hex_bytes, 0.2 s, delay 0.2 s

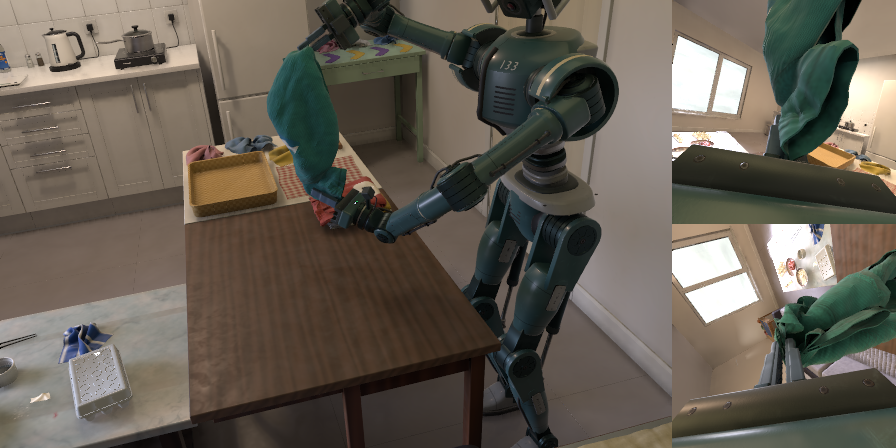R -99 293 1404, -84 47 -27, 49 87 0, 7. L -104 645 1367, -84 -37 39, 43 -2 90, 3. Base. Camera 1656, -4 48 88, 100 9 0

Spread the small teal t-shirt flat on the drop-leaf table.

8728448247D07CA7F9F1486D7E27F17EA772761FBC800800800
